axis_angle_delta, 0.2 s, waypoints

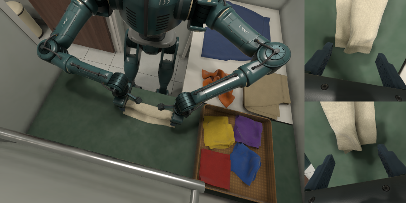R 405 -58 849, 0 0 -100, 99 -13 0, 76. L 434 201 847, -1 0 -100, -99 13 1, 76. Base. Camera 638 89 1530, -36 -2 -93, -17 99 5

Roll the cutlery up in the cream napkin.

right position: -0.3 0.1 -0.8; gripper: 7.4
left position: -0.3 0.1 -0.8
base: 0.0 0.0 0.0
